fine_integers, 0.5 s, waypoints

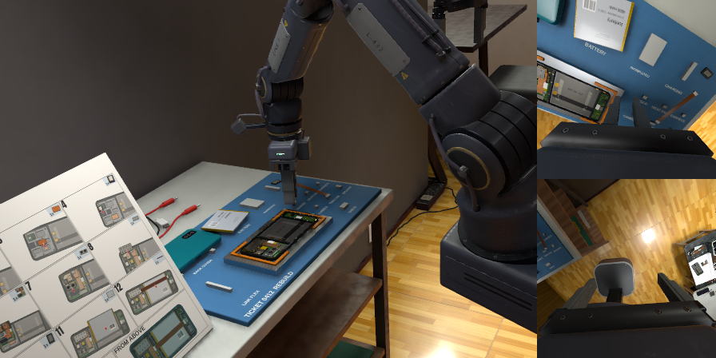R 439 -182 265, 0 0 -100, 0 -100 0, 110. L 480 256 51, 0 1 -100, 70 -71 -1, 21. Base. Camera -434 877 557, 78 -49 -39, -57 -82 -10
43879,-18190,26507,31403,1,-28,11000,47972,25611,5080,-29007,-11879,24,2100,0,0,0

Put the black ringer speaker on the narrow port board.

43876,-18190,26488,31401,1,-47,11000,58170,21120,4947,-23118,-21261,-83,2100,3,0,-1
